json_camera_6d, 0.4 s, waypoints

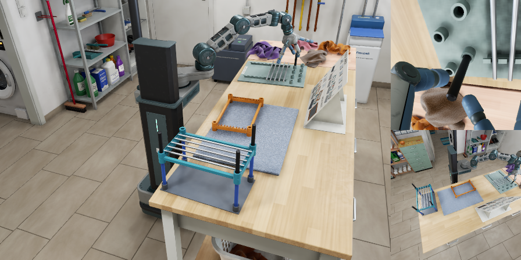R 645 -491 2208, 44 68 59, -28 -51 81, 31, tips 0 -25 157, 124 0 138, 0 25 157, -124 0 138. Base. Camera 1812, -4 -84 -55
{"arm": {"position": [0.645, -0.491, 2.208], "rotation": [-0.851, 0.524, 0.034, -0.284, -0.514, 0.809], "gripper": 0.031, "thumb": [0.000, -0.025, 0.157], "index": [0.124, 0.000, 0.138], "middle": [0.000, 0.025, 0.157], "ring": [-0.124, 0.000, 0.138]}, "base": [0.000, 0.000, 0.000]}

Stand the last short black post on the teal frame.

{"arm": {"position": [0.648, -0.482, 2.215], "rotation": [-0.849, 0.528, 0.029, -0.292, -0.513, 0.807], "gripper": 0.018, "thumb": [0.000, -0.018, 0.157], "index": [0.124, 0.000, 0.139], "middle": [0.000, 0.019, 0.157], "ring": [-0.124, 0.000, 0.138]}, "base": [0.000, 0.000, 0.000]}
